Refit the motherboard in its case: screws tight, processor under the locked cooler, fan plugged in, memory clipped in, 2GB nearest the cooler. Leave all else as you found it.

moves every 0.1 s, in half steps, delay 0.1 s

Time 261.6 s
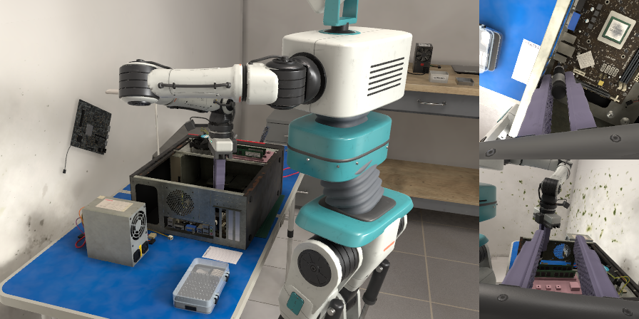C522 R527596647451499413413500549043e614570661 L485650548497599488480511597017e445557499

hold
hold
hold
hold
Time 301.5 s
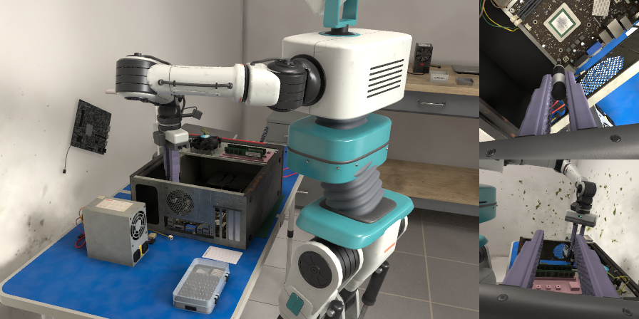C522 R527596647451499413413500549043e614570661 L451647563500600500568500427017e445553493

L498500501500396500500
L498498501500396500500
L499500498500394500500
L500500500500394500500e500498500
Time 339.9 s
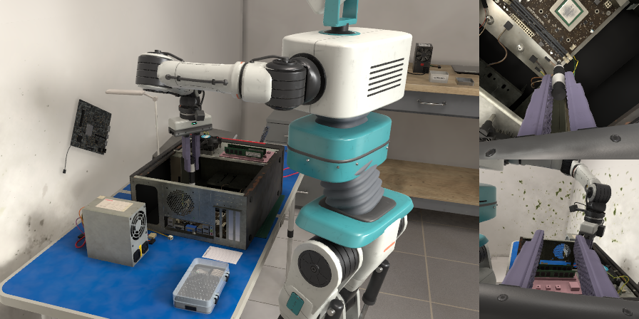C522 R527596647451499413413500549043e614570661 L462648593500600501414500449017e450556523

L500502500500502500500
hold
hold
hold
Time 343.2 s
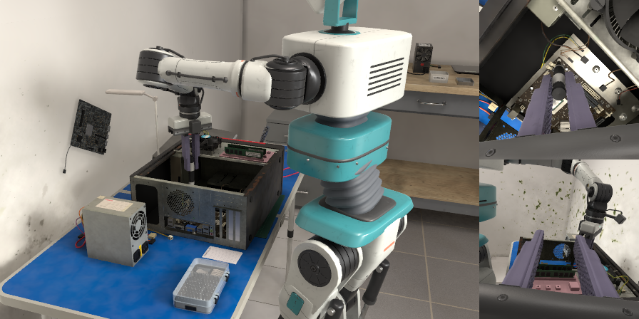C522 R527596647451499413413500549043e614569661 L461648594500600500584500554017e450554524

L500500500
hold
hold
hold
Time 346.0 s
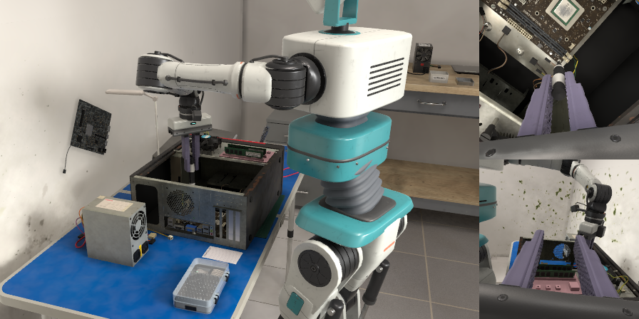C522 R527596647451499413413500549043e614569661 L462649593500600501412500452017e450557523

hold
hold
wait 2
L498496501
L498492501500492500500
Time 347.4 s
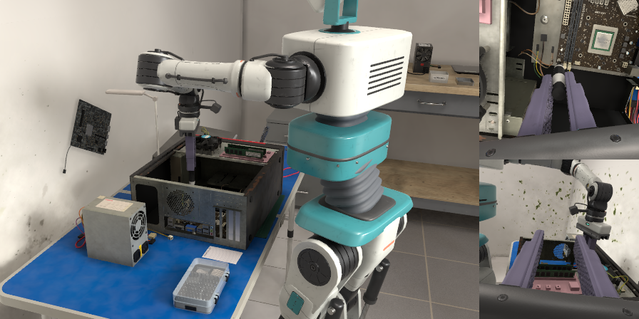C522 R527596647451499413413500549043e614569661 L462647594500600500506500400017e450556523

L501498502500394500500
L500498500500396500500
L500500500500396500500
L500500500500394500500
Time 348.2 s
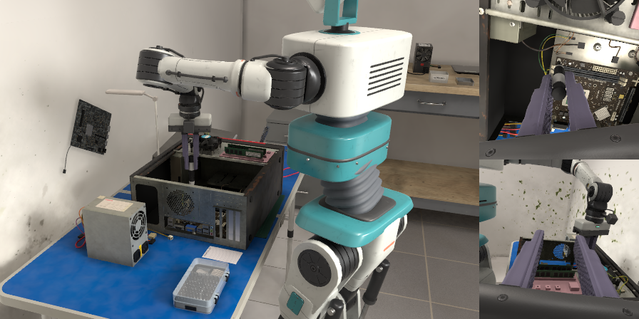C522 R527596647451499413413500549043e614570661 L461647594500600500599500510017e450554524

L498498501500396500500e501492502
L500498500500394500500
L500500500500394500500
L499502498500396500500
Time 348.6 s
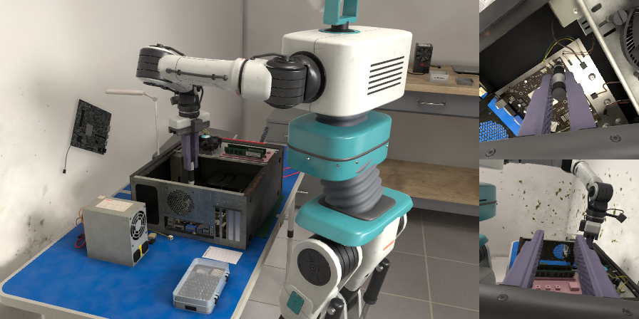C522 R527596647451499413413500549043e614570661 L461647594500600500562500579017e450553524

L499500498500396500500e502488501
Re501502502 L499498498500394500500
L500498500499394498500
L500498500500402500500
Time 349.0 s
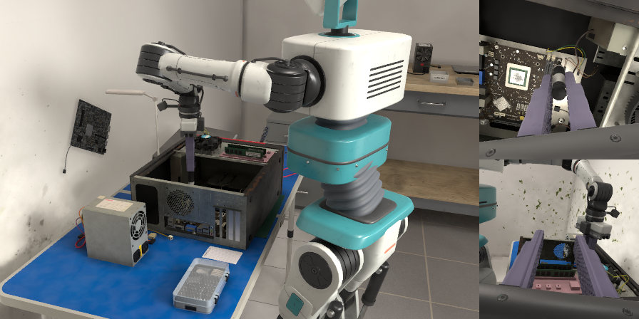C522 R527596647451499413413500549043e614571661 L461648594500600501487499599017e451551525

L501502498500440500500
L501498502500480500500
hold
L500500500
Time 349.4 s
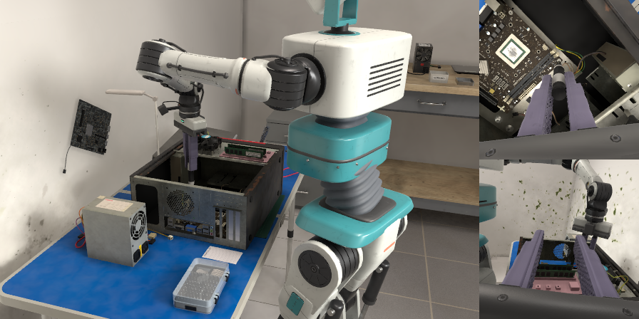C522 R527596647451499413413500549043e614570661 L461647594500600501443499582017e451550525

hold
L499502498
L499504498
L499506498
L500506500
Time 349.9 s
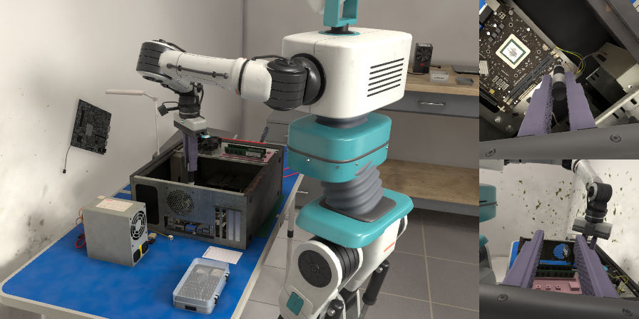C522 R527596647451499413413500549043e614570661 L461648593500600501443500582017e451550525

hold
hold
hold
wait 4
L500502500
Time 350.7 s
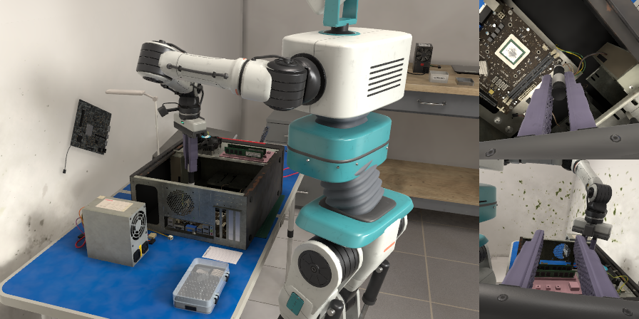C522 R527596647451499413413500549043e614570661 L461648593500600501443499582017e451550525

L499504498500506500500
L498504501500544500500
L498504501500584500500
L498504501500602500500
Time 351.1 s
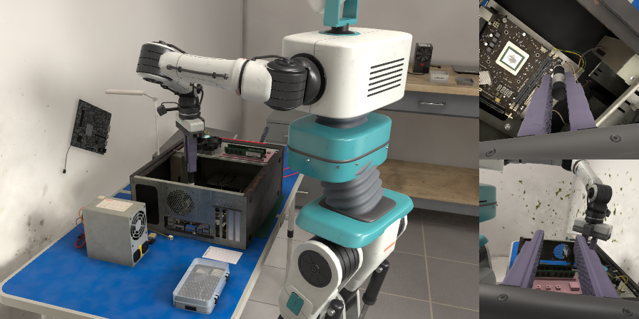C522 R527596647451499413413500549043e614570661 L461649594500600501463500593017e451551525

L502502499501606502500
L502502499501606502500
L500502500500606500500
L500502500500606500500
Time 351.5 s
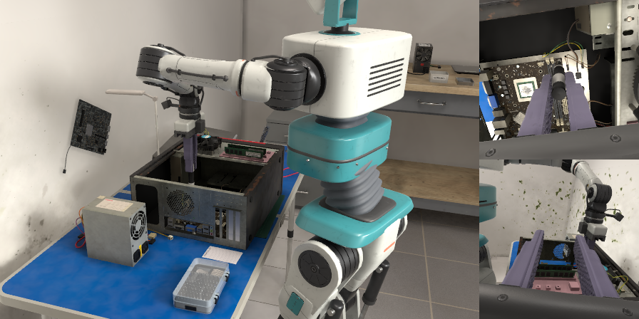C522 R527596647451499413413500549043e614570661 L461649594500600501541500591017e450553525

L500502500500606500500
L500502500500606500500
L500502500500606500500e501500502
L500502500500604500500
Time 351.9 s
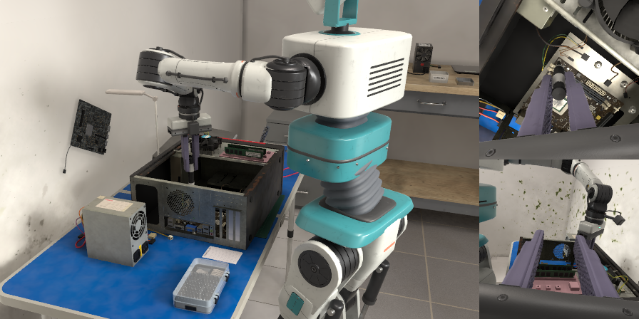C522 R527596647451499413413500549043e614570661 L461649594500600501594499533017e450554524

L504502499501604502500
L504502499501606502500
L501502498500606500500
L500502500498606499500
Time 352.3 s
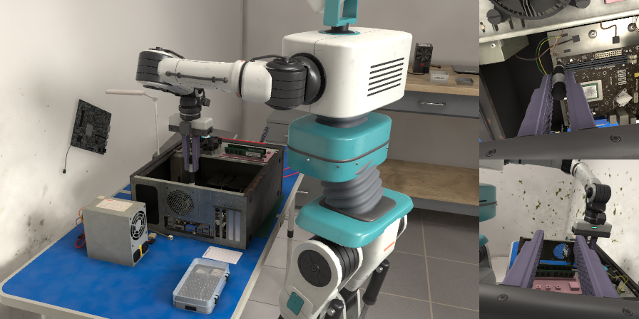C522 R527596647451499413413500549043e614570661 L461649594499600501589501455017e450554524

L502502499498606501500
L499502498500604500500e501500502
L499502498500604500500
L500502500498606501500
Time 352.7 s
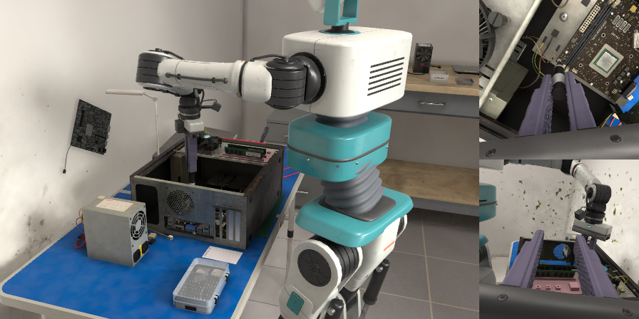C522 R527596647451499413413500549043e614569661 L461649594500600501530501405017e450555523

L500502500498606501500
L499502496500606500500
L499502498500606500500
L498502501498604501500
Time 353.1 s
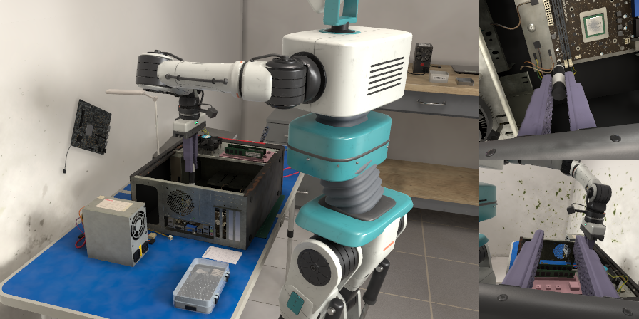C522 R527596647451499413413500549043e614569661 L461649593500600501452501412017e450556523

L500502500499598502500e501498504
L501502498501562502500
hold
hold
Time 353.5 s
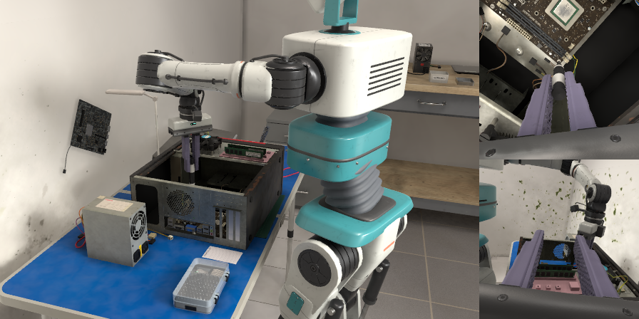C522 R527596647451499413413500549043e614570661 L461649593500600501412500452017e450556523

hold
hold
hold
hold
hold
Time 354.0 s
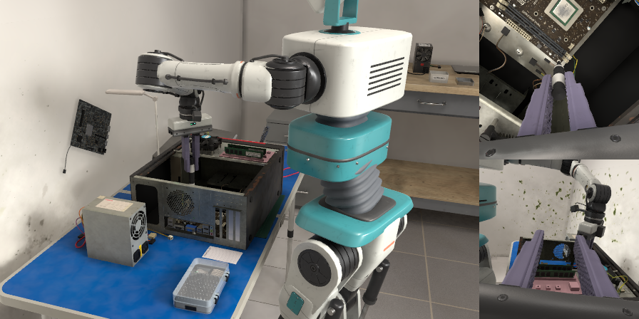C522 R527596647451499413413500549043e614569661 L461649593500600501412500452017e450556523

L500496500
L500490500500494500500
L499490502499456498500
L499494502499416498500
L501500502500398500500e502494501
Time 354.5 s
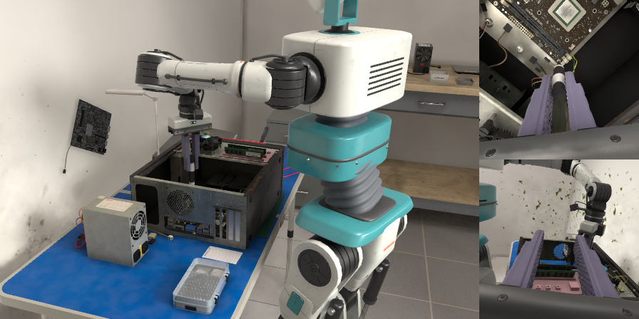C522 R527596647451499413413500549043e614570661 L461647593500600500420500440017e450556523

L501500502500396500500
L500498500500394500500
L500498500500394500500
L501500502500396500500e501496504
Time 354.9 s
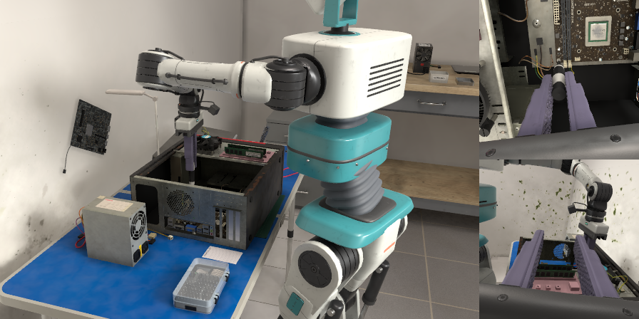C522 R527596647451499413413500549043e614570661 L461647593500600500486500401017e450555523

L501500502500396500500
L501500502500394500500
L501502498502394499500e499496498
L499500498502394499500
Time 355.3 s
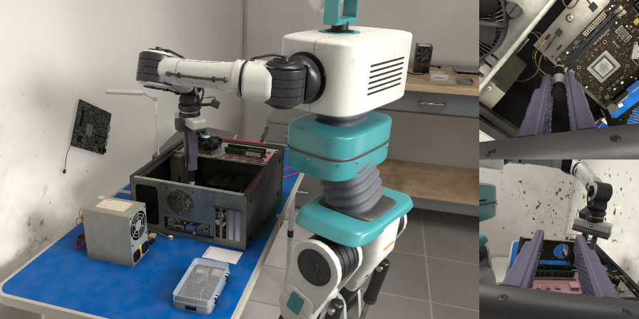C522 R527596647451499413413500549043e614569661 L461647594500600500562500421017e450554524

L500498500500394500500
L499498502499396498500
L501500502500396500500e502494506
L498500501500394500500
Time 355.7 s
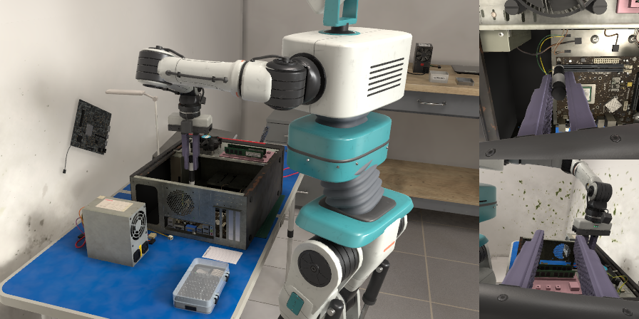C522 R527596647451499413413500549043e614570661 L461647594500600500599500490017e450554524

L498500501500394500500
L500502500500396500500e502492501
L500498500500396500500
L501496498500394500500
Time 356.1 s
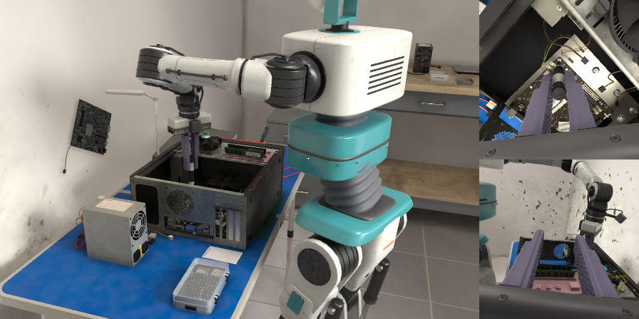C522 R527596647451500413413500549043e614570661 L461648594500600501576500564017e450552524

L499498498500394500500
L498502499499396498500
L498500501499396498500
L500500500500394500500
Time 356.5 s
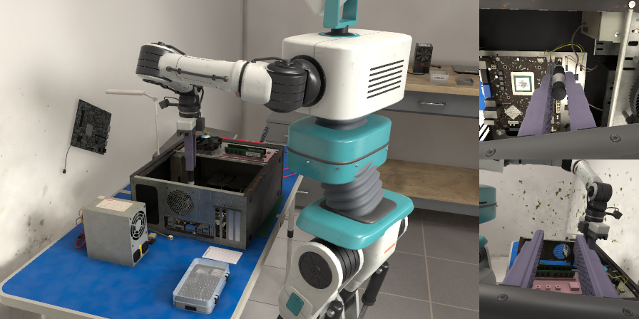C522 R527596647451499413413500549043e614570661 L461647594500600501507499600017e450551524

L502500499500402500500e502490508
L502500499500440500500
L500500500500478500500
R500502500
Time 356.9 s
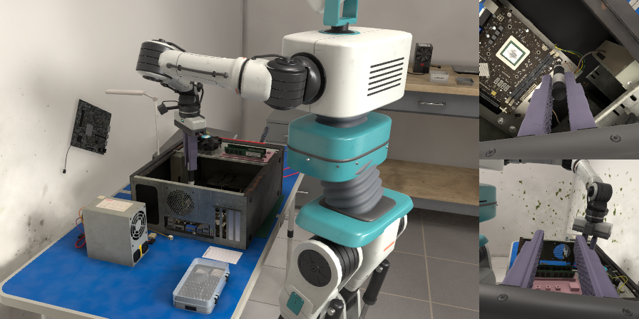C522 R527596647451499413413500549043e614569661 L461647594500600501444499583017e451550525

hold
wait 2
L499500498
L499502498
L500504500
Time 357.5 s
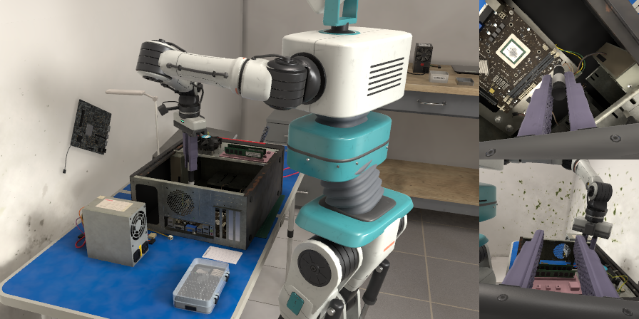C522 R527596647451499413413500549043e614570661 L461647593500600501443500582017e451550525

L500506500
L500506500
L500506500500508500500
L498502501500544500500
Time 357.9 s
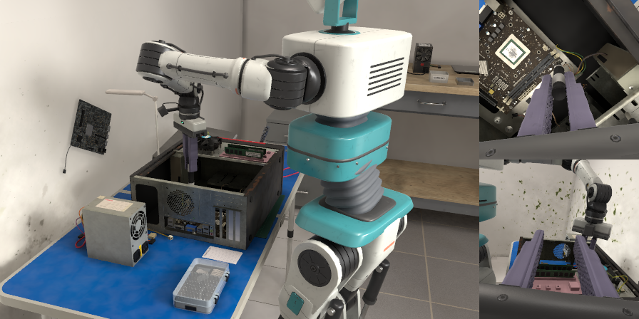C522 R527596647451499413413500549043e614570661 L461648593500600501443499582017e451550525

L498502501500584500500
L498502501500602500500
L502502499501606502500
L502502499501606502500
